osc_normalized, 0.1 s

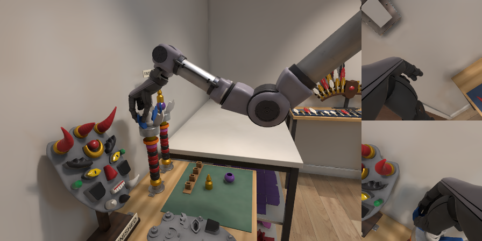R 661 -273 315, 1 17 -99, 100 4 2, 3, tips 15 38 124, 21 57 125, 5 55 125, -12 43 56, -28 40 50. L 593 424 282, 0 0 -100, -100 0 0, 96, tips 15 12 123, 26 -105 124, 5 -106 125, -16 -106 122, -40 -102 103. Base. Camera 307 264 500, 35 -89 -30, -94 -34 -6

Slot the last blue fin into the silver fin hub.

[-0.002, -0.002, -0.004, 0.000, 0.000, 0.000, 0.99, 0.000, 0.000, 0.000, 0.000, 0.000, 0.000, 0.000, 0.000, 0.000, 0.000, 0.000, 0.000, 0.000, 0.000, 0.000, 0.000, 0.000, 0.000, 0.000, 0.000, 0.000, -1.00, 0.000, 0.000, 0.000, 0.000, 0.000, 0.000, 0.000, 0.000, 0.000, 0.000, 0.000, 0.000, 0.000, 0.000, 0.000, 0.000, 0.000, 0.000]
